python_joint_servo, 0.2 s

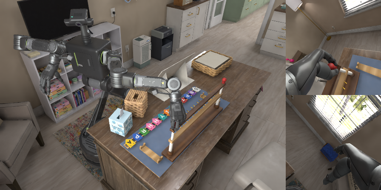R joints 120 7 -86 96 -99 94 -91, 430 77 1148, 0 -1 -100, 100 0 0, 96, tips 15 -12 123, 21 106 124, 4 106 125, -13 107 122, -28 104 102. L joints 105 34 84 67 115 80 109, 337 766 1045, 0 0 -100, -85 -53 0, 11, tips 16 -32 125, 23 -54 124, 7 -62 126, -10 -43 56, -22 -42 51. Torso joints 279. Base. Camera 1067 950 1838, -70 -35 -62, -43 90 -1
right.servo_j([2.099, 0.116, -1.503, 1.681, -1.729, 1.638, -1.590])
right.gripper.move(0.096)
right.move_thumb(0.015, -0.012, 0.123)
right.move_index(0.021, 0.106, 0.124)
right.move_middle(0.004, 0.106, 0.125)
right.move_ring(-0.013, 0.107, 0.122)
right.move_little(-0.028, 0.104, 0.102)
left.servo_j([1.839, 0.586, 1.469, 1.173, 2.007, 1.400, 1.895])
left.gripper.move(0.011)
left.move_thumb(0.016, -0.032, 0.125)
left.move_index(0.023, -0.054, 0.124)
left.move_middle(0.007, -0.062, 0.126)
left.move_ring(-0.010, -0.043, 0.056)
left.move_little(-0.022, -0.042, 0.051)
torso.move(0.279)
base.move(0.000, 0.000, 0.000)

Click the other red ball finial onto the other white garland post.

right.servo_j([2.100, 0.121, -1.502, 1.686, -1.728, 1.638, -1.589])
left.servo_j([1.847, 0.582, 1.461, 1.178, 2.002, 1.406, 1.895])
left.gripper.move(0.013)
left.move_thumb(0.016, -0.031, 0.124)
left.move_index(0.023, -0.057, 0.124)
left.move_middle(0.007, -0.063, 0.125)
left.move_ring(-0.011, -0.043, 0.056)
